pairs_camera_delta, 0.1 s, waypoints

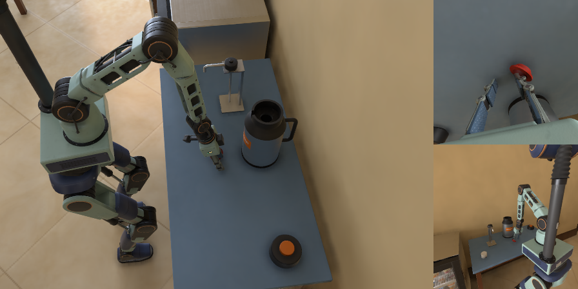R 11 64 1503, 26 50 83, -8 -84 53, 46. Camera 1334, 0 -54 -84

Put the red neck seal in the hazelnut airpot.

position x=-10 y=-19 z=-11 rotation rx=-0.5 ry=-0.1 rz=+0.1
